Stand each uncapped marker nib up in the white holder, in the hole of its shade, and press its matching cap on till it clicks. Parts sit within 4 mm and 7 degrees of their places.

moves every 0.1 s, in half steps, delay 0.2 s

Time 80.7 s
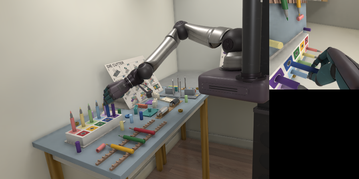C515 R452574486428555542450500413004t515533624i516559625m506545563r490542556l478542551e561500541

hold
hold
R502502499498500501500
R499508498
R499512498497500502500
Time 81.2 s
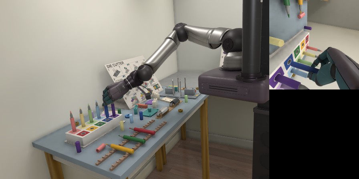C515 R452575487427553543450500414004t515533624i516559625m506545563r490542556l478542551e560503541

R499512498e502530506
R502512499e505526506
R503512500e504520505
R503512500e498516501
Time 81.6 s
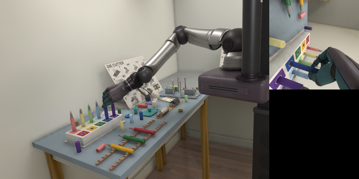C515 R451577486426553542450498413004t515533624i516559625m506545563r490542556l478542551e560506542

R503512500e498516501
R503512500e498516501
R503514500e498516501
R503514500e498514501
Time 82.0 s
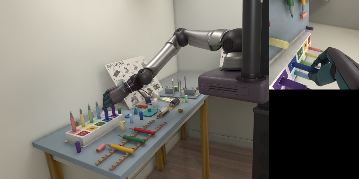C515 R451579486426553542450498414004t515533624i516559625m506545563r490542556l478542551e561509542

R503514500e497514500
R503512498e497512500
R503512498e497510500
R503512498t503512497i501489497r500501500e497510500
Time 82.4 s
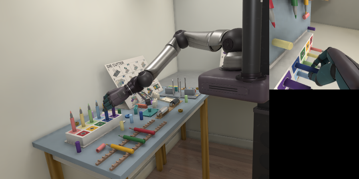C515 R451582487426553542450498414004t515533624i516559625m506545563r490542556l478542551e560512542

R503512500
R503512500
R503512500
R502514499
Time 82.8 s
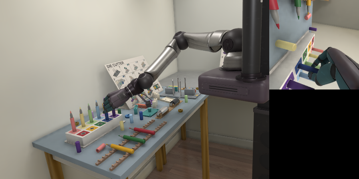C515 R451584486426553542450498414004t516533624i516559626m506545563r490543556l478542551e560514542

R502512499e492502496
R502508499e496502498
hold
hold
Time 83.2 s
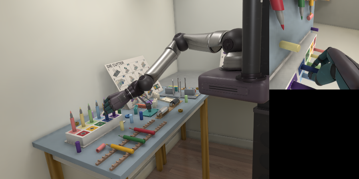C515 R451587487426553542450498414004t516533624i516559626m506545563r490543556l478542551e560516542

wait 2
Rt501509497i501491497
R503496500t500503499i500497499
Rt500499500i500501500
R506494498t500497500i499503500
R520490490t500495500i499505500
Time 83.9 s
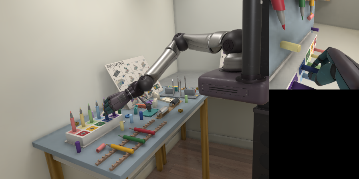C515 R451587487426553542450498413005t516532624i515560626m506545563r490543556l478542551e559515542

R538486480499500498500t500493500i499508499m500498503r500498503l500498504
R553482467494500492500t500497500i500505499m500498505r500499503l500499503
R557482456489500481500m500499508r500498507l501498506e497440492
R548486453482500471500i500499500r500500504l501500503e482422478
